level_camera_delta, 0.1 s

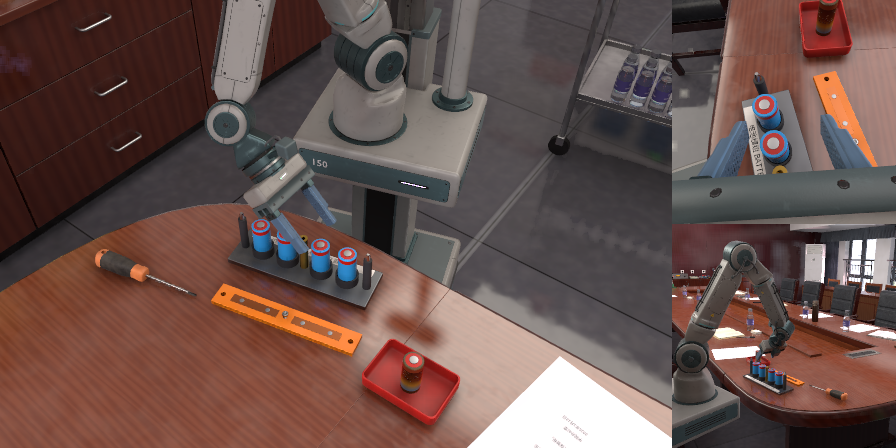R -34 796 776, 58 70 -40, -57 0 -82, 68. Camera 1682, 0 71 71, 100 0 0

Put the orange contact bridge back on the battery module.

R473499464500491500501
